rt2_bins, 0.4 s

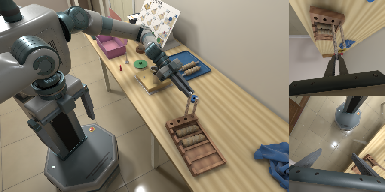R 496 -164 397, 0 0 -100, 0 100 0, 128. L 665 316 239, 87 -19 -46, 21 98 0, 13. Base. Camera 857 -304 872, -41 56 -72, 83 56 -3

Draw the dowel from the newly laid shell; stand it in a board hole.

0 128 128 128 128 128 128 0 127 129 125 128 128 128 236 128 128 128
